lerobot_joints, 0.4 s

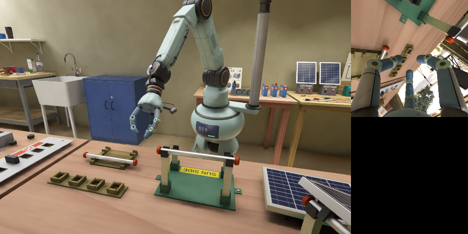R joints 9 20 117 -83 -18 61, 556 -19 150, 61 20 -77, 72 26 64, 36, tips 0 -26 146, 23 13 146, -23 13 147. Torso joints 254. Base. Camera 1002 410 416, -79 -52 -32, -56 83 1
{"j1.pos": 9.2, "j2.pos": 20.0, "j3.pos": 116.8, "j4.pos": -83.4, "j5.pos": -18.2, "j6.pos": 60.8, "grip.pos": 25, "thumb_x.pos": 0.0, "thumb_y.pos": -26.0, "thumb_z.pos": 146.5, "index_x.pos": 22.6, "index_y.pos": 13.2, "index_z.pos": 146.4, "middle_x.pos": -22.6, "middle_y.pos": 13.0, "middle_z.pos": 146.5, "t1.pos": 254.0, "forward.pos": 0.0, "left.pos": 0.0, "turn_left.pos": 0.0}

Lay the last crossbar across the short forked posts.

{"j1.pos": 19.0, "j2.pos": 26.9, "j3.pos": 106.4, "j4.pos": -112.6, "j5.pos": -23.8, "j6.pos": 82.7, "grip.pos": 26, "thumb_x.pos": 0.0, "thumb_y.pos": -26.3, "thumb_z.pos": 146.6, "index_x.pos": 22.5, "index_y.pos": 12.9, "index_z.pos": 147.0, "middle_x.pos": -23.3, "middle_y.pos": 12.8, "middle_z.pos": 147.1, "t1.pos": 253.9, "forward.pos": 0.1, "left.pos": 0.0, "turn_left.pos": 0.0}
